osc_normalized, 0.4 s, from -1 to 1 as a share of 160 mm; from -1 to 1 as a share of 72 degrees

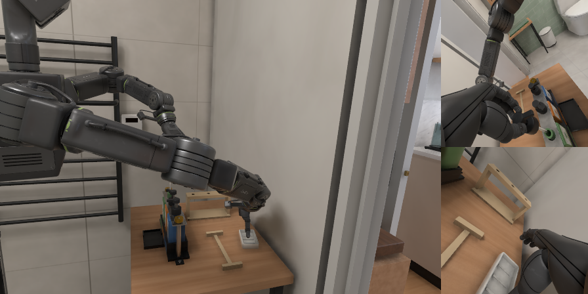R 632 -105 53, 8 3 -100, 38 92 6, 81, tips 13 -26 93, 18 105 94, 4 105 96, -11 106 92, -25 101 75. L 430 67 263, 1 1 -100, -19 98 0, 14, tips 13 -26 105, 20 -53 105, 5 -52 105, -9 -36 47, -18 -35 43. Base. Camera 156 -821 517, 45 86 -23, 89 -45 4

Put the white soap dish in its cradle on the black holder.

[-0.005, -0.003, -0.166, 0.000, 0.000, 0.000, -1.00, 0.000, -0.017, -0.009, 0.000, 0.013, -0.004, 0.000, 0.012, -0.009, 0.000, -0.033, 0.025, -0.001, -0.004, 0.004, -0.009, 0.007, -0.245, -0.002, -0.004, 0.000, 1.00, 0.000, 0.000, 0.000, 0.000, 0.000, 0.000, 0.000, 0.000, 0.000, 0.000, 0.000, 0.000, 0.000, 0.000, 0.000, 0.000, 0.000, 0.000]
